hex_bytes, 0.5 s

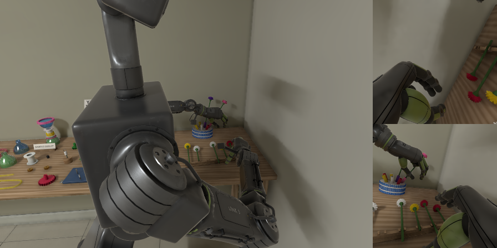R 185 521 829, -24 75 62, 42 -49 76, 96, tips 15 -12 123, 21 106 124, 4 106 125, -13 107 122, -28 104 102. L 175 495 1071, 42 83 37, -90 33 27, 21, tips 15 -29 124, 23 -64 126, 7 -64 125, -10 -41 66, -22 -39 59. Base. Camera 637, -2 41 91, 100 4 0

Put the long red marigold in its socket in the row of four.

800800800800800800000800800800800800800800800800800800800800800800A1D63E997847BD6571C92800800800800800800800800800800800800800800800800800800
